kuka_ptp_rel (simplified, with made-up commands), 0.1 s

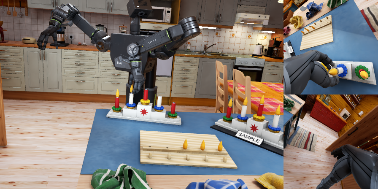R joints -14 128 26 114 101 -54 45, 494 -283 336, 0 0 -100, 100 0 0, 81, tips 13 -10 103, 18 89 104, 3 90 105, -11 90 102, -24 88 86. L joints 129 43 -131 133 93 -74 139, 383 167 159, -20 -33 -92, -48 -79 38, 30, tips 13 -18 104, 20 -61 105, 6 -60 105, -8 -34 55, -18 -33 50. Torso joints 709. Base. Camera 1519 724 480, -88 -39 -26, -42 91 7

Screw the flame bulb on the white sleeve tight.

L: PTP_REL {A1 0.24, A2 -0.22, A3 -0.29, A4 0.01, A5 0.25, A6 0.18, A7 0.56}
L: GRIP(30.0)
